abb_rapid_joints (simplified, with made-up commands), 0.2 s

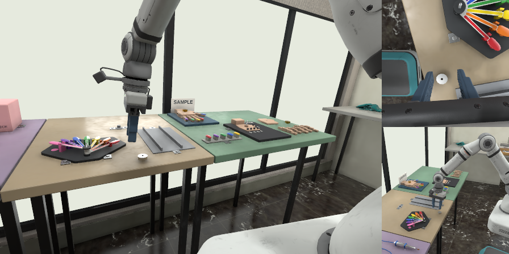R joints -29 32 104 7 41 -72, 524 278 876, 0 10 -100, 100 10 1, 42. Torso joints 452. Camera -17 266 1060, 92 -27 -28, -26 -96 7
MoveAbsJ [-28.9,32.5,103.8,7.5,41.1,-72.2], v10, fine, tool0;
g_MoveTo 41.7;
Set_torso [452.3];

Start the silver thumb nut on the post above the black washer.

MoveAbsJ [-28.1,33.1,106.1,2.3,40.0,-84.2], v200, fine, tool0;
